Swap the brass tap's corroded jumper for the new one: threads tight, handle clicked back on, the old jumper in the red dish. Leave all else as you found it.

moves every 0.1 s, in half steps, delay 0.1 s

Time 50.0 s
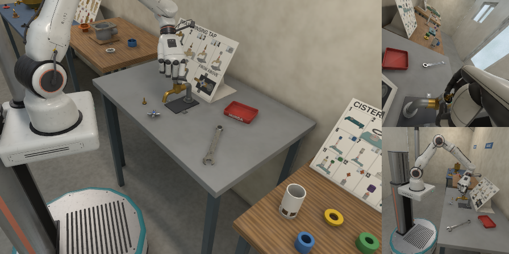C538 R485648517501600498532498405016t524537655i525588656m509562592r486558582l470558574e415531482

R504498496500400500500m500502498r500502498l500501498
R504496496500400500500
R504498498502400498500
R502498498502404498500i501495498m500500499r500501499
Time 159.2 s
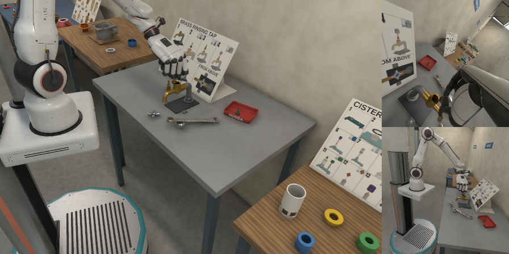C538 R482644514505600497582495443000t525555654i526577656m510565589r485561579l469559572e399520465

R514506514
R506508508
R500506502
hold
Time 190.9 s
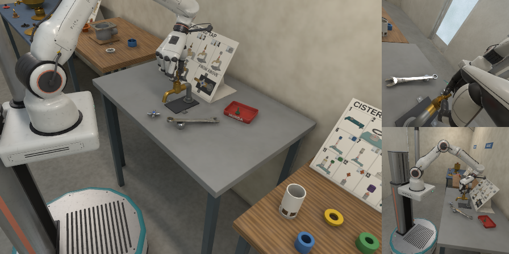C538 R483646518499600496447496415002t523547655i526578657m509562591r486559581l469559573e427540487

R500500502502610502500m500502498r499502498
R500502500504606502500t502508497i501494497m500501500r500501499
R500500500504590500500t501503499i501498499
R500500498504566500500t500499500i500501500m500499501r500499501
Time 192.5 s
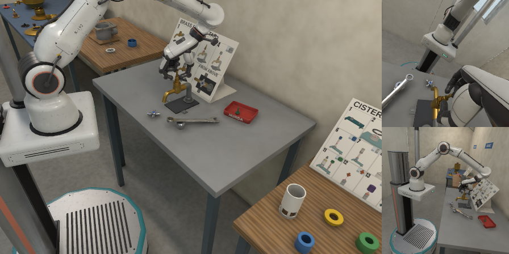C538 R484646518496600500405496469010t524544655i525590657m509561604r486557591l469556583e438544479

R498500494498402498500
R498498494496402498500
R498498496496402498500
R500498496498402498500
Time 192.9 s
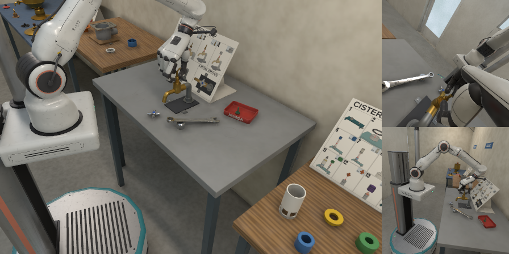C538 R484646517498600498449497414011t524543655i525589657m509562605r486557593l470556585e430542486

R502496496498402498500
R502496496498402498500
R502496496498404498500t500501500i500498500
R502496496498404498500t500505500i500495500
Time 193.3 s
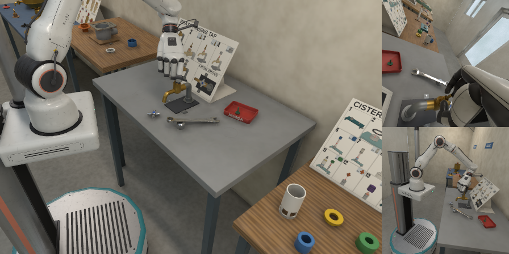C538 R485646517500600497519497402011t524544655i525589657m509562605r486557593l470556585e417532483

R500496498498402498500t500500499i500494500
R500496498500402498500t500500499i501494499
R502498496502404498500i501494499
R500496498502418498500i501494500
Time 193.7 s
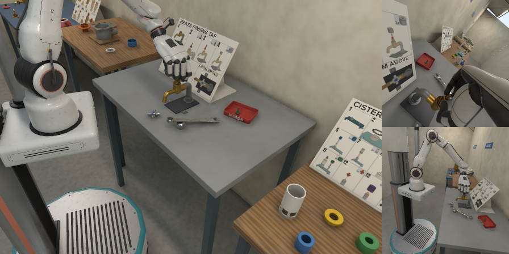C538 R485646517503600497580496440008t525543655i526583657m509562605r486557593l470556585e404523471

R498498498502438498500
R498498500502462498500i501495500
R498498498t500503500i500498499
R498498498500512498500t500506499i500495497m500500497r500500497l500500497
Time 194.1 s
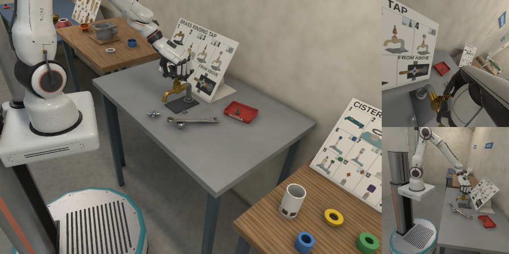C538 R486646517504600499597496475006t525544654i526579658m509562606r486557593l470556585e397519461

R498498498500534498500t501509497i501493495m500499495r500500496
R498500498500560500500r500500496l501500496
R496498498500582500500t501510497i501491496m500500495r500500496l501501496
R496498500500596500500i501492496m500500495r500500496
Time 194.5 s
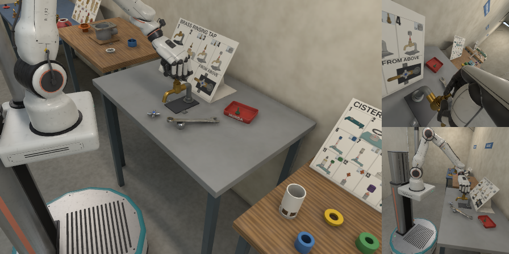C538 R485646517504600498584496446002t524546654i526578656m509561601r486557589l470556581e400520465

R496500498500598500500m500500496r500501496l501501497
R496500498500598502500m500500496r500501496l500501497
R496500498500596502500m500500496r500501496l500501497
R498500500500598502500t503509496m500500496r499501496l500501497
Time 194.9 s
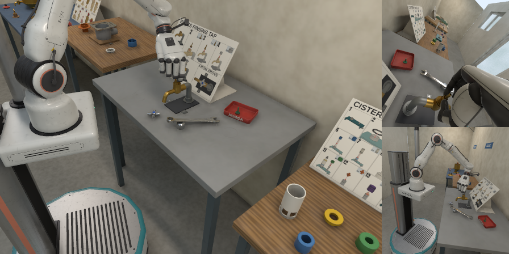C538 R484646517502600497526496403002t523547655i526578657m509562595r486558584l470558576e411528480

R498500500500596502500m500501496l500501497
R498502500502598502500r499502498
R498502500502598502500
R498500500502596502500m500502498r500502499l500501499
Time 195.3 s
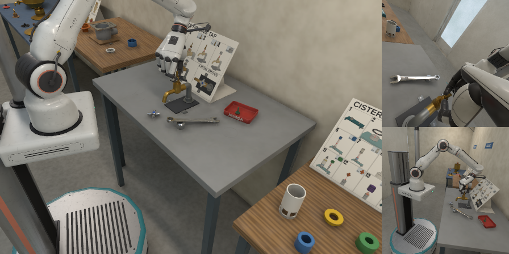C538 R483646518499600496456496411002t523547654i526578657m509563590r486559580l469559573e425539487

R498500500502598502500
R500502500504596502500
R500502500504596502500t502508497i501493497r500501499
R500500500504582500500t501504499i501497499
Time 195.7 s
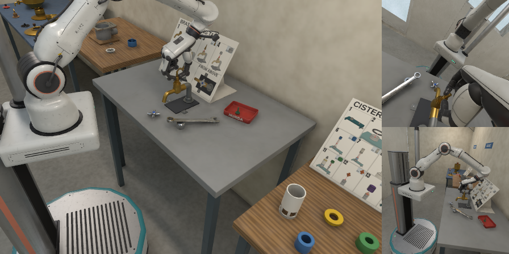C538 R483646519496600498407496463003t524546654i526578656m509564589r486561580l469560573e436545483

R500500498504562500500t500500501i500500501r500499500
R500500498504538500500t500499500i500501500r500499500
Rt500498500i499502500
Rt501498500i500503500
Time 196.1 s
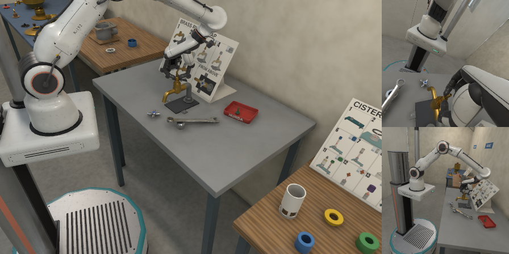C538 R484646519495600500400495501006t523545654i526579657m509564588r486560580l469560572e438543476

R498500496502500500500t501496500i499504500
Rt501494501i499509499m500498507r500498506l500500504
Rt501495501m500499508r500498505l501497507
Rt501500500m500499508r500498510l501496508
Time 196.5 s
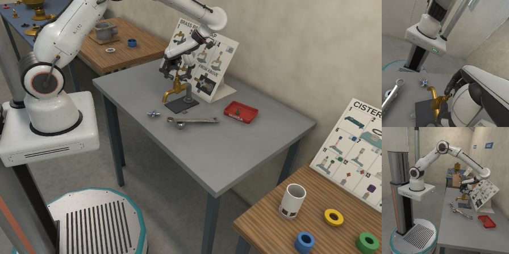C538 R484646519495600500400495501013t524540654i525586656m509563593r486559583l468559575e438543476

R498498498500488500500t501504500i500501501m500500508l501498504
R498498496500468500500t500505500m499499508r500499506l500500502
R498498496500444498500m500500503l500500502
R498498496500420498500m500500503r500500503l501499504
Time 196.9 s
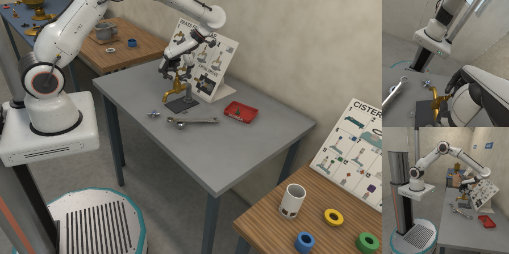C538 R484646519496600500401496485011t524543655i525589657m509562603r486557592l469557581e438544477

R498500496498404500500
R498500494498400500500
R498498494498400500500
R500498494496398498500
